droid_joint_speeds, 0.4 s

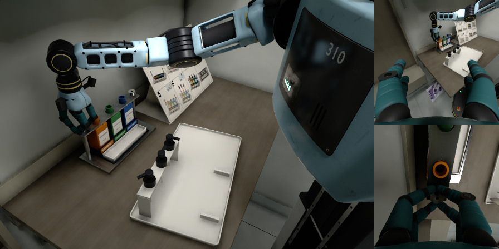R joints 53 27 -43 58 48 -93 -138, 584 -282 1010, 0 0 -100, -90 44 0, 0, tips 18 -8 129, 19 6 128, -19 8 129, -19 -6 128. L joints -28 33 51 130 -63 91 -150, 326 284 1238, 37 -85 -37, -93 -37 -8, 112, tips 19 66 131, 19 -66 131, -19 -66 131, -19 66 131. Torso joints 882. Base. Camera 337 321 1506, -9 -77 -63, -100 7 5

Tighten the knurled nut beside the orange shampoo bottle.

[-0.05, -0.04, 0.12, 0.01, -0.10, -0.04, 0.79, 0.91, 0.000, -0.023, 0.005, 0.000, 0.027, 0.006, 0.000, 0.027, 0.007, 0.000, -0.028, 0.008, 0.00, 0.00, 0.00, 0.00, 0.00, 0.00, 0.00, 0.00, 0.000, 0.000, 0.000, 0.000, 0.000, 0.000, 0.000, 0.000, 0.000, 0.000, 0.000, 0.000, 0.000, 0.000, 0.000, 0.000]
